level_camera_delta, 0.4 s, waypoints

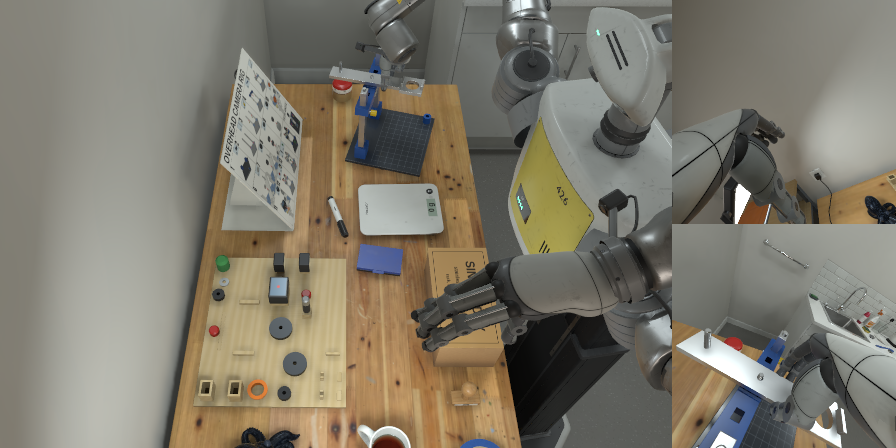R 131 1005 1218, -11 99 3, 27 0 96, 34, tips 14 24 134, 26 74 135, 7 74 135, -11 46 60. L 144 570 280, -48 87 -11, 86 49 15, 104, tips 9 10 133, 25 -112 135, 6 -113 135, -11 -113 131. Base. Camera 1229, 0 81 59, 100 0 0

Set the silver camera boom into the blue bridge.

R501506499500499500486t498530491i498485495m499486494r500499501 L500500499
